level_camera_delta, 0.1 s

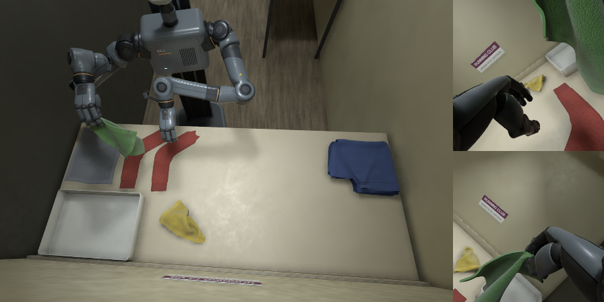R -494 747 439, 8 87 -49, 13 -49 -86, 0, tips 17 47 119, 25 60 125, 6 58 124, -13 53 121. L -297 964 491, 1 99 -14, -5 14 99, 43, tips 17 -17 124, 26 -76 125, 6 -77 124, -15 -77 121. Base. Camera 1196, -3 92 39, 100 4 0

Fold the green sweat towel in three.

R500500499500500500500t504522488i498480491m500491496r500500500 L501500500500500500499t500500500i500500500m500500500r500500500 B500500454
